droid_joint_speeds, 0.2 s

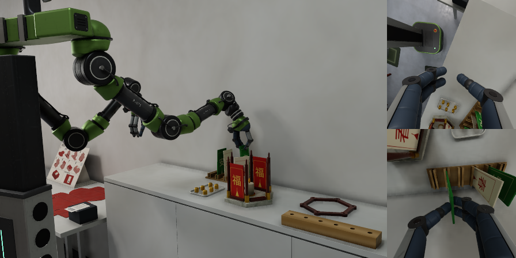R joints 26 45 66 -36 -90 -101, 678 -576 178, 24 -4 -97, 28 96 3, 0, tips 0 -7 145, 12 8 146, -12 8 146. L joints -39 33 103 -23 -107 -153, 522 -92 249, -9 2 -100, 100 1 -9, 19, tips 0 19 145, 12 -18 147, -12 -18 146. Torso joints 811. Base. Camera -938 -1103 509, 89 43 -14, 43 -90 -3

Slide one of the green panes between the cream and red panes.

[0.19, -0.34, 0.83, 0.41, -0.36, -0.33, 1.00, 0.000, 0.000, 0.000, 0.000, 0.000, 0.000, 0.000, 0.000, 0.000, -0.01, 0.00, 0.01, -0.01, -0.01, 0.00, 0.85, 0.000, 0.000, 0.000, 0.000, 0.000, 0.000, 0.000, 0.000, 0.000, 0.000, 0.000, 0.000, 0.00]
